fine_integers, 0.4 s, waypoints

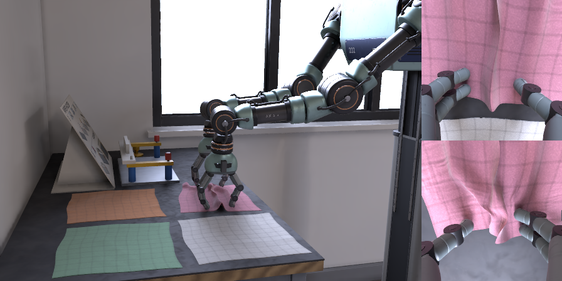R 581 -92 18, 3 10 -99, 100 -9 2, 55, tips 0 -32 144, 12 36 146, -12 44 147. L 602 100 18, 2 -7 -100, -100 4 -3, 55, tips 0 37 146, 12 -35 146, -12 -35 147. Base. Camera 874 1247 426, -21 -96 -19, -98 21 1
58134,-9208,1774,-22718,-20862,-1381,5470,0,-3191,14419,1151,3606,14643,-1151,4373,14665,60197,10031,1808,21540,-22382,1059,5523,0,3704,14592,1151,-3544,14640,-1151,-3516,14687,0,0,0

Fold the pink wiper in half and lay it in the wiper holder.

57851,-9235,1355,-22669,-20817,-1279,3275,0,-2793,14381,1151,3016,14553,-1151,3050,14520,60183,10037,1549,21555,-22401,1092,5587,0,3732,14552,1151,-3582,14644,-1151,-3528,14704,-10,1,0
